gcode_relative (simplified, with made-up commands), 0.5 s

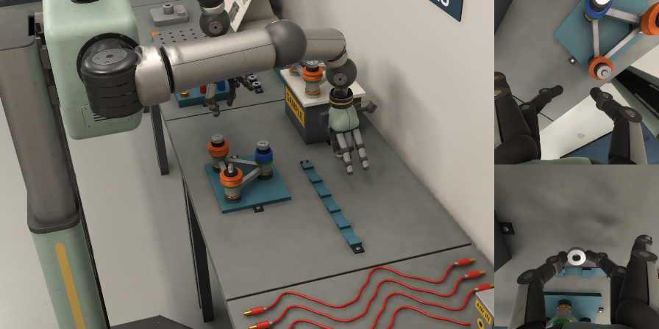R 622 3 59, 1 0 -100, 11 -99 0, 24, tips 0 -22 144, 23 92 138, 0 19 146, -23 93 137. L 349 155 174, 1 -1 -100, -75 -67 0, 43, tips 0 31 145, 23 -102 130, 0 -29 146, -23 -102 130. Base. Camera 45 -1434 1067, 18 81 -56, 96 -26 -6

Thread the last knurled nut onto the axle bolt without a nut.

T1 G91 G1 X-70.3 Y-9.6 Z74.8 A0.1 B0.2 C19.9 S8.8
T1 M100 (index) 0.0 -2.9 1.4
T1 M100 (ring) 0.0 -11.0 6.3
T2 G91 G1 X4.0 Y5.6 Z-2.9 A0.0 B0.0 C0.0 S43.0
T2 M100 (ring) 0.0 -0.9 -1.3
